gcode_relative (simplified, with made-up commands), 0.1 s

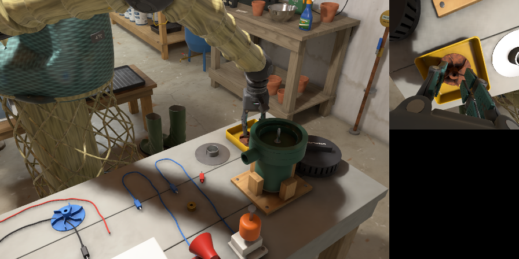R 706 135 53, 0 0 -100, -92 -39 0, 40. Camera 954 -755 688, -39 72 -57, 89 46 -3

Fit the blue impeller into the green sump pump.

G91 G1 X-5.4 Y-8.9 Z12.5 A0.0 B0.0 C0.0 S41.7
